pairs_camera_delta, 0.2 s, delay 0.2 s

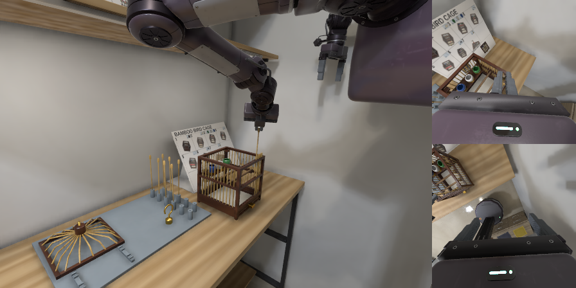R 462 -270 868, -4 96 27, 86 -11 50, 110. L 163 -64 804, 12 44 89, 98 8 -17, 7. Base. Camera 487, 4 -96 -27

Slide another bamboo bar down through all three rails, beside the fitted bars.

R: position x=+0 y=+0 z=+0 | L: position x=-1 y=+24 z=+7 grip=-3 | base forward=+0 left=+0 turn_left=+0.0
